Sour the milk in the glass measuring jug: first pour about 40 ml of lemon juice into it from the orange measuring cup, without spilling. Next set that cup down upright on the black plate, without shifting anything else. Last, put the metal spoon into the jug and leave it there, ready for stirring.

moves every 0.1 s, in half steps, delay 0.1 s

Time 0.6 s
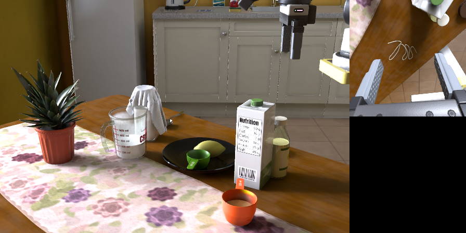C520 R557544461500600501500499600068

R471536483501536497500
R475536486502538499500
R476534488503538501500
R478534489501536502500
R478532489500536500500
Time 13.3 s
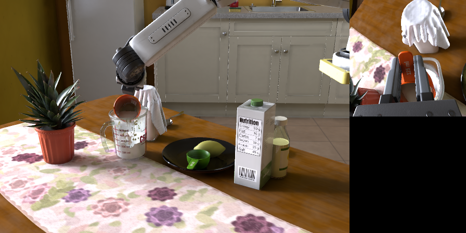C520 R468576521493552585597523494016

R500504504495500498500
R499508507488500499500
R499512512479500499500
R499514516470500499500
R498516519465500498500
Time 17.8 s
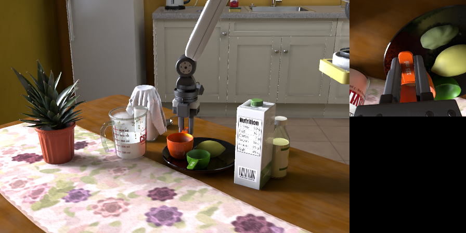C520 R504613523500600500596500473016

hold
R500502500500500500514
hold
hold
hold
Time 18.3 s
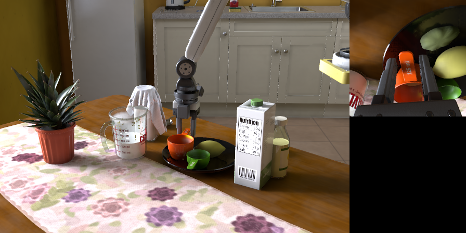C520 R504614523500600499596500473030

hold
hold
R500490500
R500480500
R500462500
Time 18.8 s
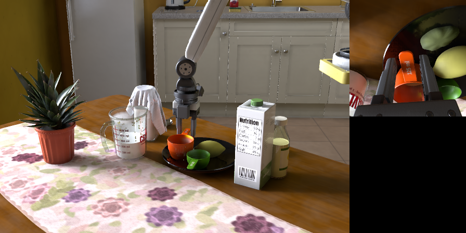C520 R504613523500600500596500473030

R500450504
R498444517
R498448535
R495456564
R492466590
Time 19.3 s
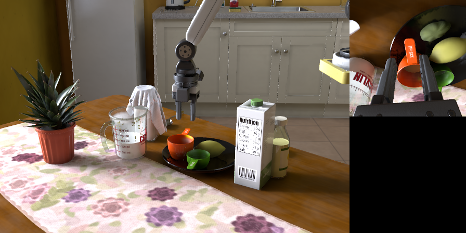C520 R504601527500600500596500473030

R491476604498502501500
R490486607496502502500
R491496608492502502500
R491504608488504502503
R490510607484506504500
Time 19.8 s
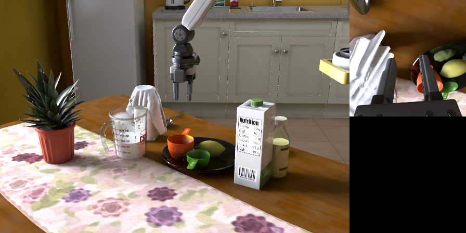C520 R502595552499600496596500472030

R491514604483506506500
R491520604481506507500
R490528602481506507500
R490538598481504507500
R490546590483504506500
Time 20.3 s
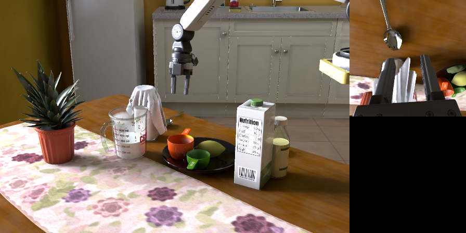C520 R499600580493598480594500467033

R493552573488504504500
R495554552493502504500
R496546527
R498536510
R498520501
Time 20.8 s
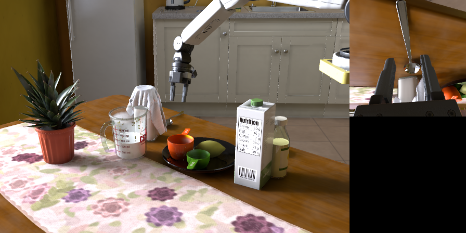C520 R497612596489595471594500465033

hold
hold
hold
R502512499500502500500
R502524499
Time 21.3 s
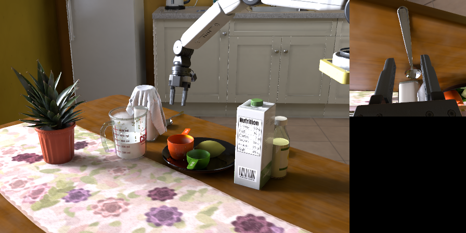C520 R497615596489595471594500465033

R502532499
R502532499
R500528500
R500522500
R500514500
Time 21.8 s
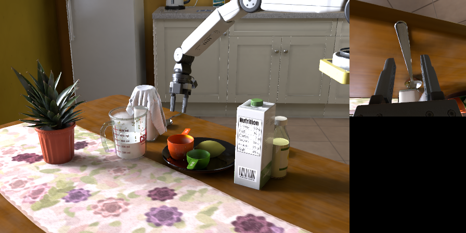C520 R497622596489595471593500464033

R500510500
hold
R500502500
hold
R500500500500500500467
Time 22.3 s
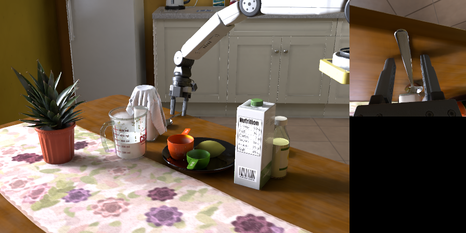C520 R497624596489595471593500464033

hold
hold
hold
R500496500
R500488500
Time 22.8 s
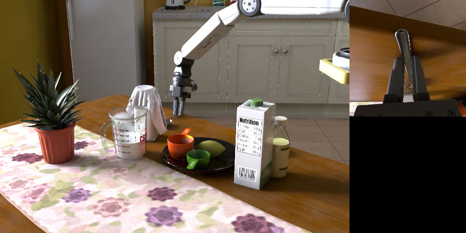C520 R497624596489595471593500464010

R500474500
R500458500
R500456500
R500466500
R502480499
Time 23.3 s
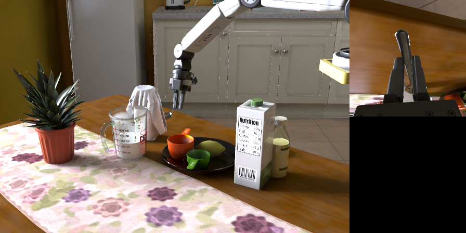C520 R497617596489595471593500464010

R500490500
hold
hold
R500490500
R503476496
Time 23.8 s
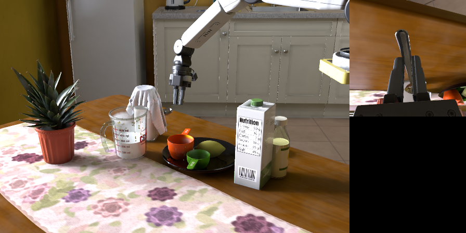C520 R497614596489595471593500464010

R508456489505496497500
R515440481512490496500
R521430471520482494500
R526426464523478493500
R527428461528476492500
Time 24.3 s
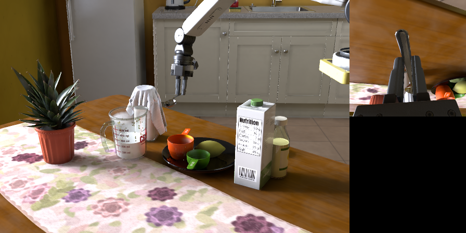C520 R500603592493597478596501471010

R526432464528476492500
R525438465529476494500
R523442466528476497500
R520444465528476497500
R516446465529476499500
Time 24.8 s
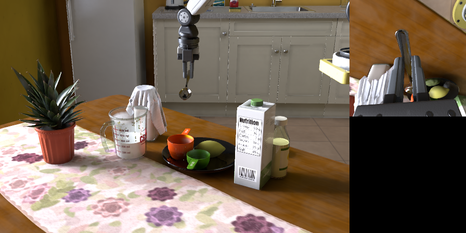C520 R507585583500600503600501492010

R515450463530476501500
R514452461530476501500
R510452459528476501500
R507454458527476504500
R505458453528476506500
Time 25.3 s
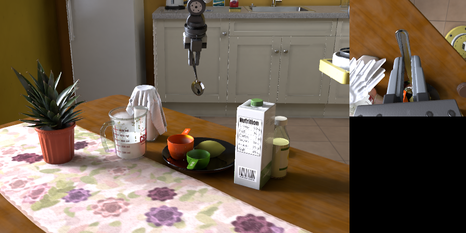C520 R511572573496596529599500514010

R502462447528476506500
R495468442529476508500
R488476438527476509500
R480484431528476510500
R474490428526476511500
